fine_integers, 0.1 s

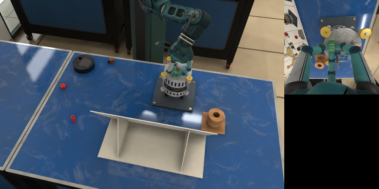R 92 542 180, 7 -4 -100, -98 -21 -6, 15, tips 0 -17 151, 15 9 151, -12 7 151. Base. Camera 614 1116 981, -33 -53 -78, -84 54 -1
9226,54222,17969,-24274,19716,-1267,1506,0,-1679,15127,1474,851,15122,-1185,684,15094,0,0,0

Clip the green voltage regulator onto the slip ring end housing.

9249,54199,17976,-24275,19720,-1265,1615,0,-1785,15128,1565,846,15119,-1287,735,15096,-1,0,2
